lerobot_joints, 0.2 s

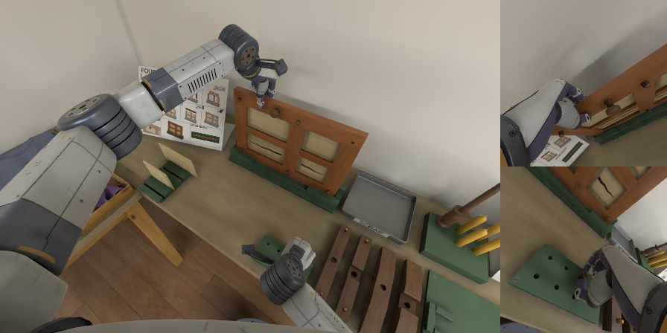R joints -11 13 -46 119 -39 -93 71, 340 -105 19, 4 -7 -100, 87 -49 7, 7, tips 18 31 107, 18 60 109, 6 45 63, -10 42 56, -22 42 51. L joints 82 14 -72 63 64 -66 19, 714 3 309, 0 0 -100, -87 50 0, 18, tips 13 -34 125, 22 -67 128, 2 -67 129, -10 -40 66, -22 -39 59. Torso joints 830. Base. Head 4 50. Camera 126 5 697, 64 5 -77, 7 -100 0
{"right_j1.pos": -10.7, "right_j2.pos": 13.1, "right_j3.pos": -46.2, "right_j4.pos": 118.9, "right_j5.pos": -39.1, "right_j6.pos": -92.9, "right_j7.pos": 71.1, "right_grip.pos": 7, "right_thumb_x.pos": 17.7, "right_thumb_y.pos": 30.5, "right_thumb_z.pos": 107.0, "right_index_x.pos": 18.0, "right_index_y.pos": 59.9, "right_index_z.pos": 108.8, "right_middle_x.pos": 6.5, "right_middle_y.pos": 44.9, "right_middle_z.pos": 62.6, "right_ring_x.pos": -9.8, "right_ring_y.pos": 42.3, "right_ring_z.pos": 55.9, "right_little_x.pos": -21.9, "right_little_y.pos": 42.2, "right_little_z.pos": 50.6, "left_j1.pos": 81.8, "left_j2.pos": 13.5, "left_j3.pos": -71.7, "left_j4.pos": 63.4, "left_j5.pos": 63.8, "left_j6.pos": -65.5, "left_j7.pos": 18.9, "left_grip.pos": 19, "left_thumb_x.pos": 13.3, "left_thumb_y.pos": -33.8, "left_thumb_z.pos": 125.3, "left_index_x.pos": 21.6, "left_index_y.pos": -67.0, "left_index_z.pos": 128.2, "left_middle_x.pos": 2.4, "left_middle_y.pos": -67.0, "left_middle_z.pos": 128.5, "left_ring_x.pos": -9.6, "left_ring_y.pos": -40.2, "left_ring_z.pos": 66.2, "left_little_x.pos": -21.5, "left_little_y.pos": -39.2, "left_little_z.pos": 59.2, "t1.pos": 829.9, "forward.pos": 0.0, "left.pos": 0.0, "turn_left.pos": 0.0, "pan.pos": 4.1, "tilt.pos": 50.1}

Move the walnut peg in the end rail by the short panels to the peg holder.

{"right_j1.pos": -10.1, "right_j2.pos": 12.7, "right_j3.pos": -47.0, "right_j4.pos": 121.3, "right_j5.pos": -40.6, "right_j6.pos": -95.5, "right_j7.pos": 69.3, "right_grip.pos": 16, "right_thumb_x.pos": 17.7, "right_thumb_y.pos": 26.5, "right_thumb_z.pos": 106.2, "right_index_x.pos": 17.4, "right_index_y.pos": 67.6, "right_index_z.pos": 108.0, "right_middle_x.pos": 6.5, "right_middle_y.pos": 43.3, "right_middle_z.pos": 69.8, "right_ring_x.pos": -9.8, "right_ring_y.pos": 40.2, "right_ring_z.pos": 60.5, "right_little_x.pos": -21.4, "right_little_y.pos": 40.1, "right_little_z.pos": 54.1, "left_j1.pos": 81.8, "left_j2.pos": 13.4, "left_j3.pos": -71.7, "left_j4.pos": 63.1, "left_j5.pos": 63.9, "left_j6.pos": -65.6, "left_j7.pos": 18.7, "left_grip.pos": 4, "left_thumb_x.pos": 14.4, "left_thumb_y.pos": -61.6, "left_thumb_z.pos": 114.6, "left_index_x.pos": 20.5, "left_index_y.pos": -56.4, "left_index_z.pos": 125.3, "left_middle_x.pos": 3.6, "left_middle_y.pos": -54.1, "left_middle_z.pos": 124.3, "left_ring_x.pos": -9.6, "left_ring_y.pos": -39.7, "left_ring_z.pos": 65.5, "left_little_x.pos": -21.4, "left_little_y.pos": -39.3, "left_little_z.pos": 59.2, "t1.pos": 829.8, "forward.pos": -0.1, "left.pos": -0.1, "turn_left.pos": 0.0, "pan.pos": 4.1, "tilt.pos": 50.1}
